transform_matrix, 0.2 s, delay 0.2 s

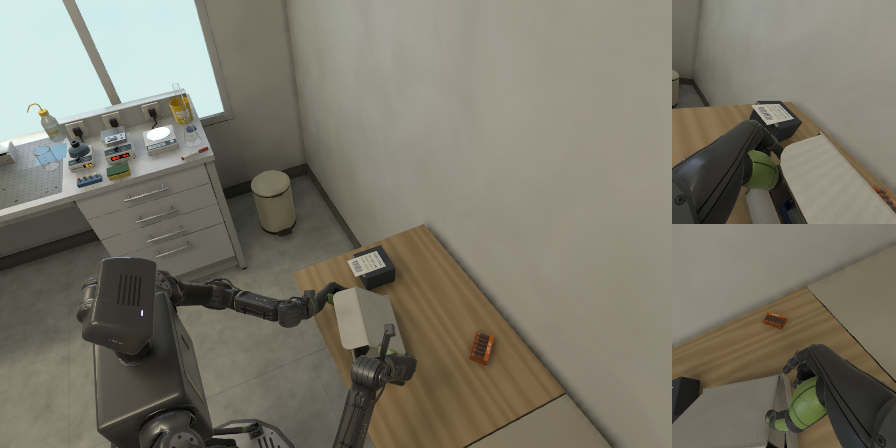R 590 -123 1033, 19 72 -67, 76 -54 -36, 40, tips 15 9 125, 15 84 125, 6 44 74, -10 40 66, -21 39 59. L 583 123 956, 79 -44 -42, -48 -88 0, 0, tips 16 -39 124, 18 -52 125, 7 -45 63, -10 -43 56, -22 -42 51. Base. Camera 266 -598 2106, 25 66 -71, 91 -41 -5
right matrix: 0.617 0.764 0.189 0.590 0.445 -0.537 0.717 -0.123 0.649 -0.358 -0.671 1.033; gripper: 0.040; thumb: 0.015 0.009 0.125; index: 0.015 0.084 0.125; middle: 0.006 0.044 0.074; ring: -0.010 0.040 0.066; little: -0.021 0.039 0.059
left matrix: 0.373 -0.484 0.792 0.583 -0.203 -0.875 -0.439 0.123 0.906 0.003 -0.424 0.956; gripper: 0.000; thumb: 0.016 -0.039 0.124; index: 0.018 -0.052 0.125; middle: 0.007 -0.045 0.063; ring: -0.010 -0.043 0.056; little: -0.022 -0.042 0.051
base: 0.000 0.000 0.000

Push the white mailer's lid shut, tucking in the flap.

right matrix: 0.614 0.787 -0.052 0.617 0.549 -0.379 0.745 -0.122 0.567 -0.486 -0.666 1.050; thumb: 0.015 0.009 0.124; middle: 0.006 0.044 0.073
left matrix: 0.376 -0.488 0.788 0.583 -0.208 -0.873 -0.441 0.123 0.903 0.002 -0.430 0.954; thumb: 0.018 -0.062 0.115; index: 0.021 -0.031 0.114; ring: -0.011 -0.042 0.056
